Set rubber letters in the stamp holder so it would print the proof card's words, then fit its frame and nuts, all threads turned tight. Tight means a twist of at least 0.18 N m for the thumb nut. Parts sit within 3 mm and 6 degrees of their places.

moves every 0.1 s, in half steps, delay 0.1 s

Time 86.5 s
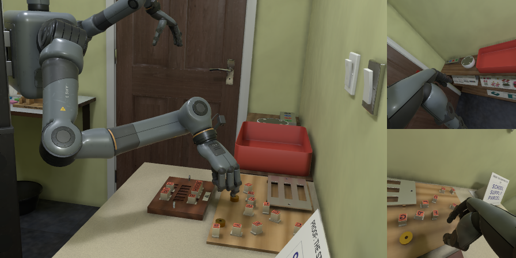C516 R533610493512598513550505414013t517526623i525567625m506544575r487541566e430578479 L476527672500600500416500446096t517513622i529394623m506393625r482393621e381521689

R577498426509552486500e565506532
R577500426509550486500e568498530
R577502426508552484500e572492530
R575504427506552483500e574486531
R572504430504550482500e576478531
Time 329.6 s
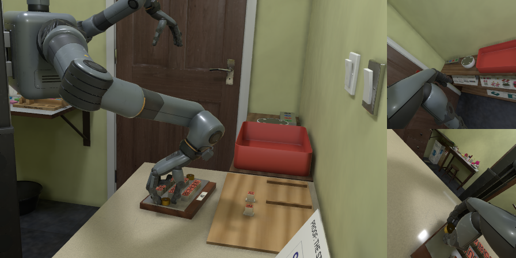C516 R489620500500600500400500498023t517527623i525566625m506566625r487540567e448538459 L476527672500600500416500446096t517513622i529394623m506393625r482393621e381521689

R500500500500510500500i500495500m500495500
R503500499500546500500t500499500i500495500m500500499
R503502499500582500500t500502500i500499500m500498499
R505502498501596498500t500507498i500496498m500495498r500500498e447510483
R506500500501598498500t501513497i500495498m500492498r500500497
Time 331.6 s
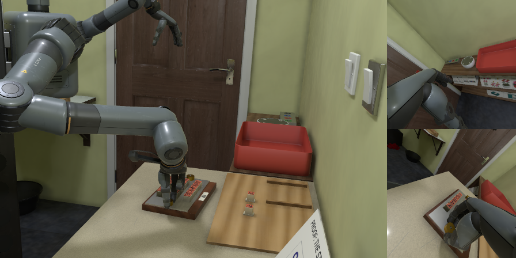C516 R491620498501600500494500600024t517526623i525568625m506565624r487540560e413550456 L477526671500600500416500446096t517513622i529394623m506393625r482393621e381521689

R496498505499408502500i500504500m500510501r500500505
R498500506499406502500m500509501r500500505
R499500502497406501500i500501500m500504500
R500498500497404501500i500499500m500498500r500500502
R500498500499404502500
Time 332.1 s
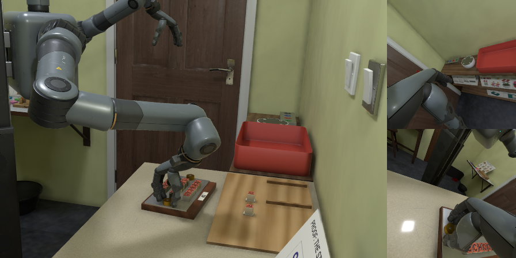C516 R490620499500600500418500557034t516523623i526572625m506574624r487540566e436546457 L476527672500600500416500446096t517513622i529394623m506393625r482393621e381521689

R499498502500400500500m500497500e573458511
R497498501500402500500e571442510
R498500499500438500500
hold
hold
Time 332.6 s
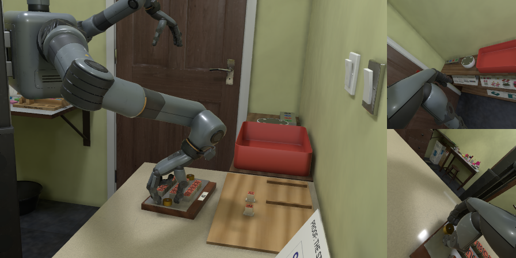C516 R490620500500600500400500495032t516523623i526571625m506571625r487540567e448538459 L476527672500600500416500446096t517513622i529394623m506393625r482393621e381521689

hold
hold
R502500501498502499500t500502500i500497500m500497500
R503500499t500504500i500495500m500495500
R501500498500504500500m500495500
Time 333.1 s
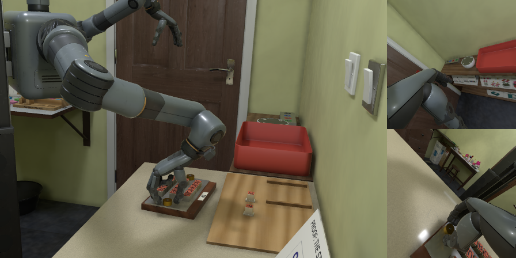C516 R490620499500600500400500496028t517524623i525568625m506569625r487540567e448538459 L476527672500600500416500446096t517513622i529394623m506393625r482393621e381521689

R500500500500504500500t500503500i500495500m500495500e503492499
Rt500503500i500495500m500495500e503492499
R500500500500510500500t500503500i500495500m500495500
R502500501500550500500t500499500i500499500m500499500
R504502499500592500500t501504499i500498499m500497498r500500499
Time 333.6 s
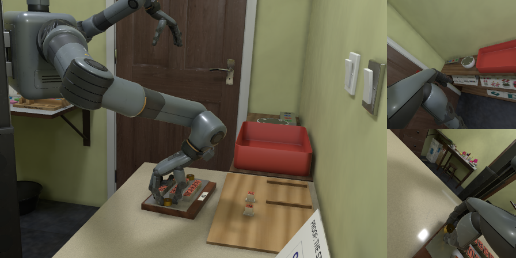C516 R490620499500600499401500514021t516527623i525564625m506564625r487540567e447538458 L476527672500600500416500446096t517513622i529394623m506393625r482393621e381521689

R505502498501608498500t501510497i500495498m500495497r500500497
R505500498501606498500t501512497i499493498m500493497
R504500499501602498500m500494498r500500497
R504500499501600498500m500493498r500500497e418508486
R503500499501598498500r500500497
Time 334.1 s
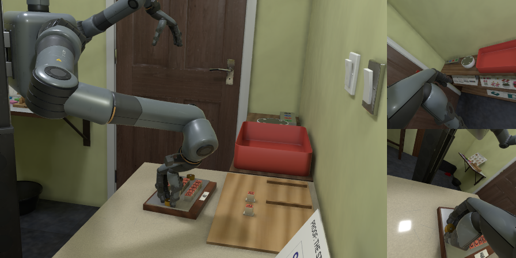C516 R491620499500600499457501590018t516529623i525563625m506564624r487540562e427542454 L476527672500600500416500446096t517513622i529394623m506393625r482393621e381521689

R503502497501598498500r500500497
R501502496501594498500r500500497
R501502498500584500500t502508498i500495498m500495498e409534518
R501502498500554500500t501502499i500498499m500498499r500500501
R500500500500516500500t500499500i500501500m500500499e475518510
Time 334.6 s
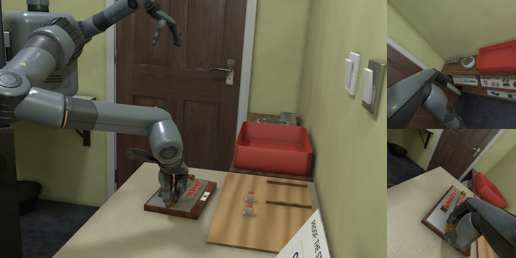C516 R492620499500600500533500594019t516529623i525564624m506565625r487540559e405547455 L476527672500600500416500446096t517513622i529394623m506393625r482393621e381521689

R500500500498472499500t500499500i500501500m500501500
R500500500500440500500t500498500i500502500m500502500
R499500502499424502500t500497500i500502500m500503500
R499500504499418502500t500495500i500505500m500507500r500500501
R497498503499416502500t500497500i500505499m500509500r500500504
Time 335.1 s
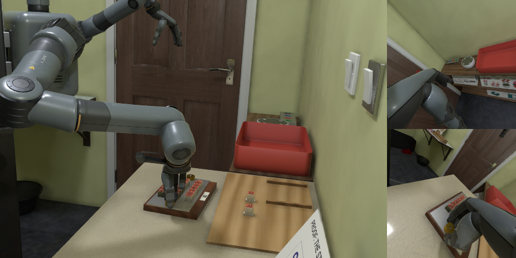C516 R492620498501600500482500598025t516525623i525568625m506565624r487540561e418547455 L477526671500600500416500446096t517513622i529394623m506393625r482393621e381521689

R497498503499416502500t501498501i500504500m500510501r500500505
R499500504497414501500i500501500m500508501
R499500502497412501500m500501500r500500502
R500498500499410502500m500498500r500500501
R500498500499410502500m500497500r500500501e566476513
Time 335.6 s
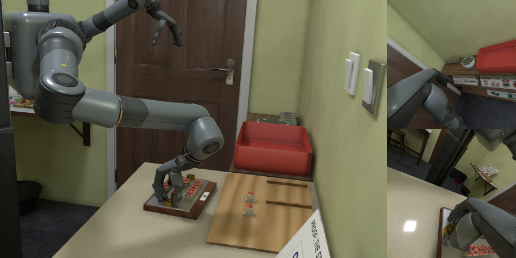C516 R491620499500600500415500553033t517523624i526571625m506573625r487540566e438544457 L476527672500600500416500446096t517513622i529394623m506393625r482393621e381521689

R500498500498408499500
R500498500498412499500e557456512
R499498502499444502500
hold
R500500500500498500500
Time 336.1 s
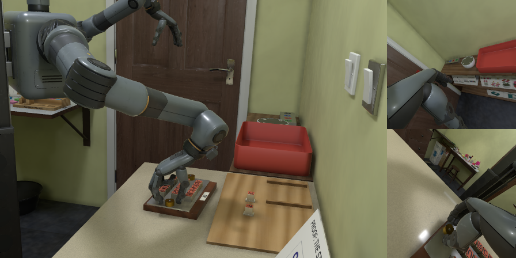C516 R491619499500600499400500495032t517523624i526571625m506571625r487540566e450537460 L476527672500600500416500446096t517513622i529394623m506393625r482393621e381521689

hold
Rt500503500i500498500m500497500
R501502498503502499500t500505500i500496500m500495500
R501504496503504499500t500505500i500496500m500495500
R501504498t500505500i500495500m500495500
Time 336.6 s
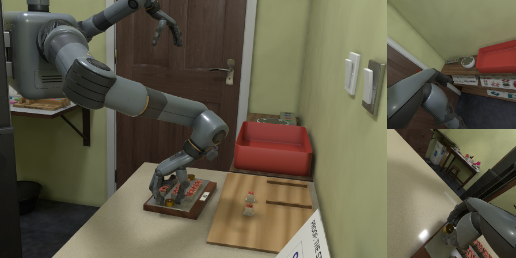C516 R491620499500600500400500496025t517527624i525568625m506567625r487540566e449537459 L476527672500600500416500446096t517513622i529394623m506393625r482393621e381521689

R500502500500504500500t500499500i500495500m500495500
R500500500i500495500m500495500
R500500500500510500500i500495500m500500499
R502500501500544500500i500495500
R504502499501580498500t500504499i500499499m500497499
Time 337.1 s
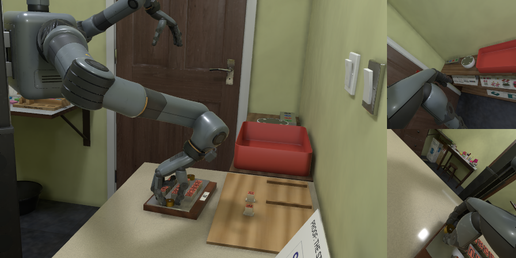C516 R491620499500600500400500505021t517526624i525563625m506564625r487540566e449537459 L476527672500600500416500446096t517513622i529394623m506393625r482393621e381521689

R504502499503594499500t501509498i500497499m500494499r500500498
R504502499502594501500t501514497i500495498m500491498r500500497e445508482
R504500499502590501500m500491497
R504502499501588498500i500494498r500500497
R503502499500586500500r500500497
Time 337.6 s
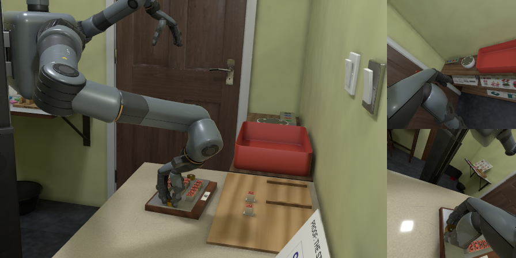C516 R492620498500600500446500584017t517529623i525561624m506564625r487540563e431541454 L476527672500600500416500446096t517513622i529394623m506393625r482393621e381521689

R503502497500584500500e427504491
R503502497501584498500r500500497
R503502499501582498500
R501502498500578500500e421518508
R501504498500570500500t501508498i500496499m500493498r500500499e417546524
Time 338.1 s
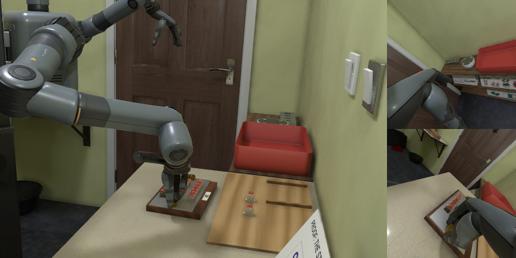C516 R493620498500600501520499598017t517530623i525561624m506565625r487540559e411543453 L476527672500600500416500446096t517513622i529394623m506393625r482393621e381521689

R501502496500546500500t500503499i500499499m500498499e441542524
R499502496498514499500t500499500i500501500m500501500r500500501
R501502498498472499500i500501500
R500500500497438501500t500498500i500501500m500501500
R500500500499422502500t500497500i500502500m500502500
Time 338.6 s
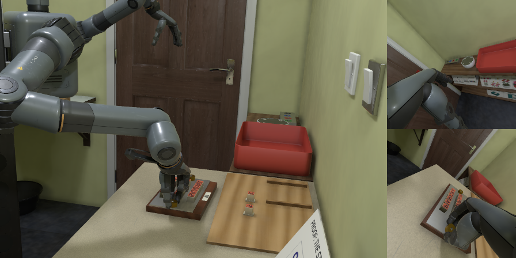C516 R493620498501600500518500598020t517528623i525564625m506565625r487540560e409548455 L476526672500600500416500446096t517513622i529394623m506393625r482393621e381521689

R499500502499418502500t500494500i501506500m500507500r500500501
R499500504500414500500t500495500i501506500m500508500r500500504
R497500503500412500500t500497500i501506500m500509500r500500505
R499498504497412501500i500503500m500508500r500500505
R501498503496412501500i500501500m500503500
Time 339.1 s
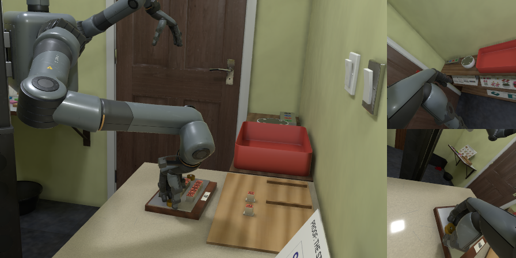C516 R492620498501600501441500581034t517523623i526572625m506573624r487540565e430546456 L476526672500600500416500446096t517513622i529394623m506393625r482393621e381521689

R502500501498410499500i500499500m500498500
R500500500500406500500
R500498500498402499500i500499500e565470515
R500498500498406499500m500499500e564450512
R500498500497442501500
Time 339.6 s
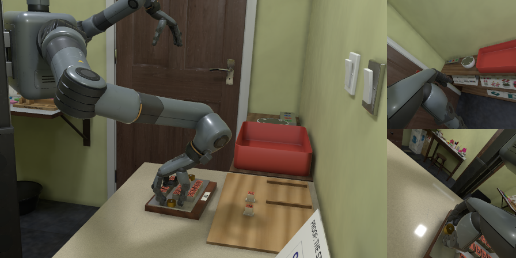C516 R493620498501600501400501504033t517522623i526571625m506572624r487540566e448539459 L476526672500600500416500446096t517513622i529394623m506393625r482393621e381521689

R500500500499480502500
hold
hold
R500500500501502498500t500502500i500497500m500498500
R500500500501504498500t500504500i500495500m500495500
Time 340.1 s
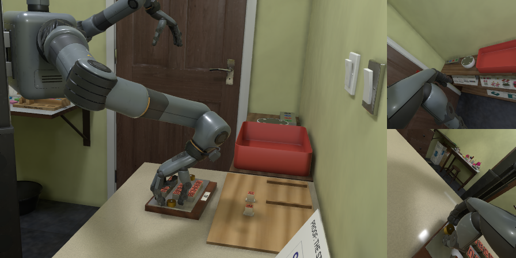C516 R493620498500600501400500495032t517523623i526571625m506571624r487540566e450538460 L476526672500600500416500446096t517513622i529394623m506393625r482393621e381521689

Rt500504500i500495500
R500500500500504500500t500504500i500495500m500495500
Rt500504500i500495500m500495500
R500500500500510500500i500495500m500495500
R500500500500548500500t500499500i500497500m500501500
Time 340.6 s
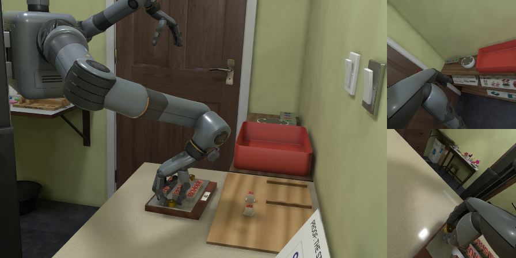C516 R493620498501600500400501501020t517528624i525564625m506564625r487540566e449538460 L476527672500600500416500446096t517513622i529394623m506393625r482393621e381521689

R502500501500590500500t500504499i500498499m500498499
R503502499502606501500t501509498i500496498m500496498r500500498e445510481
R504502499503604499500t501513497i499493498m500493498r500500497
R504500499501598498500t501511497
R503500499500596500500t501511497i499492498m500493497r500500497
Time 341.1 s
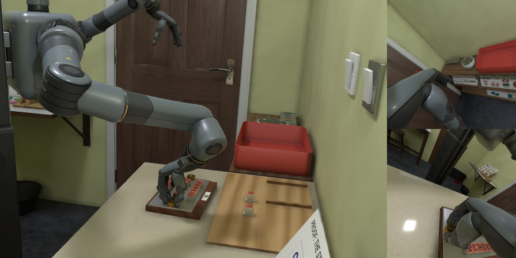C516 R493620498501600500440501580018t516529623i525564625m506565625r487540564e434541455 L476526672500600500416500446096t517513622i529394623m506393625r482393621e381521689

R503502499502594501500t501509498i499493498m500494498r500500497e419506488
R503502499503594499500t502508498i500494498
R502502501501590498500t502509498r500500497
R500502500500580500500t501508498i500495498m500496498
R500502500500550500500t500503499i500498499m500499499r500500501e449508505
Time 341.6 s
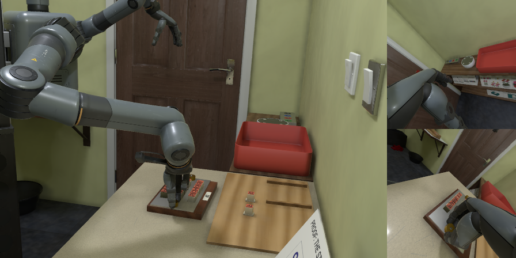C516 R494620498500600500521500598018t516529623i525563625m506565625r487540559e412542453 L476526672500600500416500446096t517513622i529394623m506393625r482393621e381521689

R500500500500514500500t500499500i500501500m500501500
R502500501500468500500t500499500m500501500
R500500500500430500500t500498500i500502500m500502500
R500498500498410499500t500497500i500502500m500503500
R499498502497404501500t500495500i501506500m500507500r500500501
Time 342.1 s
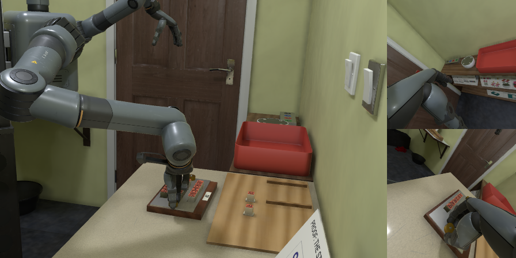C516 R494620498502600500485500599023t516527623i525568625m506565624r487540561e420543453 L476526672500600500416500446096t517513622i529394623m506393625r482393621e381521689

R499498502497404501500t501496500m500508500r500500503
R499498502497402501500m500508500r500500504e591484513
R500500500497398501500i500501500m500503500
R503500499497394501500m500499500r500500502
R503498499498392499500i500499500
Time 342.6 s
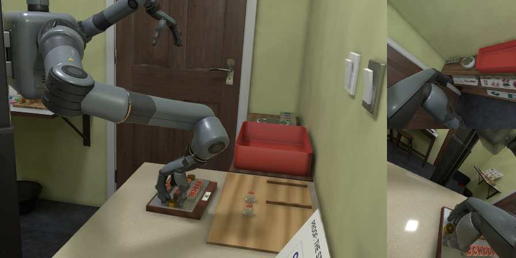C516 R494620498501600500410501544033t517523623i526572625m506573624r487540565e443540458 L476527672500600500416500446096t517513622i529394623m506393625r482393621e381521689

R500498500500396500500r500500501
R497498501499436502500
hold
R500500500500498500500
hold
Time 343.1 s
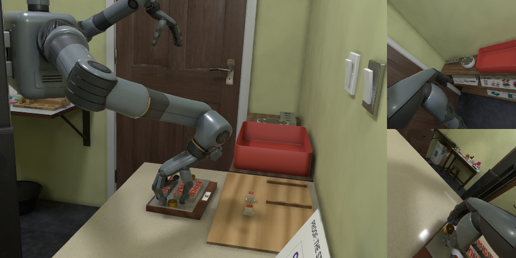C516 R494619498500600500400500495032t517523623i526571625m506571624r487540566e450538460 L476527672500600500416500446096t517513622i529394623m506393625r482393621e381521689

hold
R499502502
Rt500502500i500497500m500498500
R499502502t500504500i499495500m500496500
Ri499495500m500496500
Rt500503501i499494500m500496501
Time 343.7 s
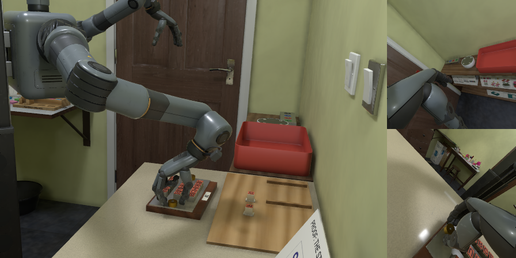C516 R494620498500600500400500495026t517525623i525567625m506569624r487540566e450539460 L476527672500600500416500446096t517513622i529394623m506393625r482393621e381521689

Rt500503501i499494500m500496501
Rt500504500i500499500m500495500
Rt500506499m500494499
Rt501509498i499493498m500496498
Rt502522492i499485495m500490495r500500498
Rt503529488i499482494m500486493r500500497
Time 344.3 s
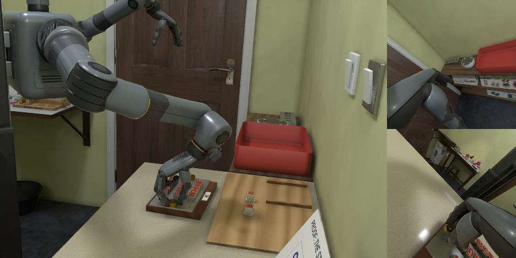C516 R494620498500600500400500495018t517530624i525563625m506564625r487540566e450539460 L476527672500600500416500446096t517513622i529394623m506393625r482393621e381521689

Rt503528489
Rr500500497
Rt503528489m500486494r500500497
Rt503529488i499482494
Rr500500497
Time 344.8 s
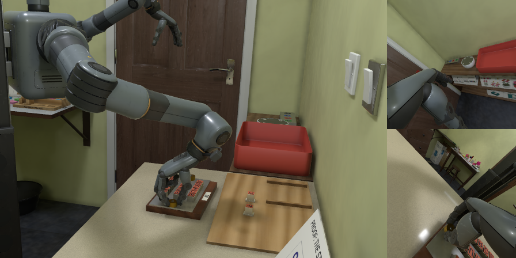C516 R494620498500600500400500496016t517531623i525563625m506564624r487540561e450539460 L476526672500600500416500446096t517513622i529394623m506393625r482393621e381521689

R500502500t504530487m500485493
R500506500t504531487i498481493r500501497
R500508500t504533485i498480492m500484492
R500512500500504500500t505536483i498478491m500482492
R500512500500520500500t505538482r500501499
R500512500501540498500
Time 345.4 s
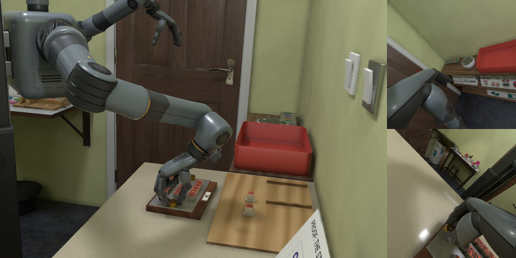C516 R494620498500600499400500502016t515531623i525562625m506564624r487541557e450539460 L476526672500600500416500446096t517513622i529394623m506393625r482393621e381521689

R499512502501550498500m500481491r500501499
R501512503503548499500
R501512503503530499500t511538482r500501499
hold
R502510505t515538482i499482493
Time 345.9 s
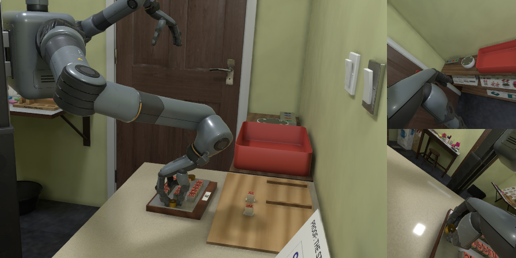C516 R493620497500600500405500532015t510531623i525560624m506564624r486543556e445541459 L476526672500600500416500446096t517513622i529394623m506393625r482393621e381521689

L504502501
Rt511530488i499486495m500485494
R501506503t503511497i500495498m500495498
R500502500t499500500i500501500m500501500
R500502500t499499500m500501500
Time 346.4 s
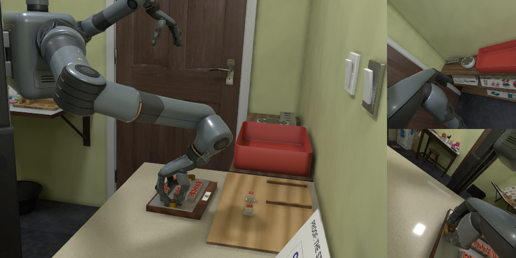C516 R493620497500600500405500532017t510529623i525561624m506565624r486543556e445540458 L476527672500600500416500446096t517513622i529394623m506393625r482393621e381521689

R500500500t500499500i500501500m500501500
Rt501498500i500502500m500502500
R501498503t502494500i501506500m500505500r500499502
Rt505492500i501510500m500509500r500499505
R500498500t505495500i501509500m500506500r500499506
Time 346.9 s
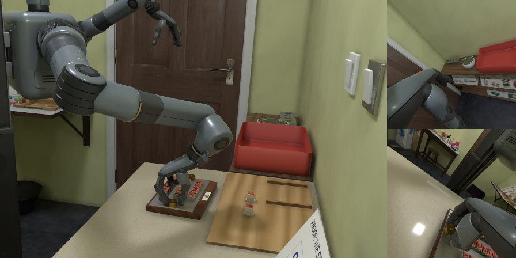C516 R494620498501600500406501533030t512523623i525568624m506571625r487542558e445540458 L476527672500600500416500446096t517513622i529394623m506393625r482393621e381521689

R499498497t504498500i500504500m500501500r500499505 L501500498
Rt503501500m500498500r500499505
Rr500499504
R500500500m500499500r500499503 L499500502
R499500502500496500500
